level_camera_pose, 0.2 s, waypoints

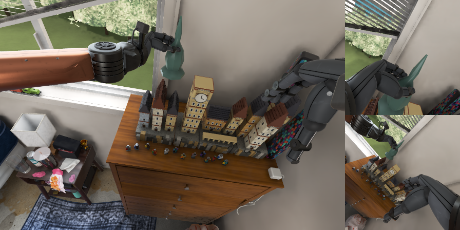R 168 159 140, 0 100 0, 9 0 100, 81, tips 13 -10 103, 18 89 104, 3 90 105, -11 90 102. L 40 248 479, 95 17 27, 28 0 -96, 30, tips 13 -14 105, 17 -55 105, 3 -58 105, -10 -60 102. Camera 701, 11 76 64, 99 -14 0
R542540285500600500509500600081t500500500i500500500m500500500r500500500 L510562370595517527528500404030t500500500i500500500m500500500r500500500

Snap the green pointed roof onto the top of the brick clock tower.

L533563372594517529530500404015t501481496i501511497m500506498r500501500
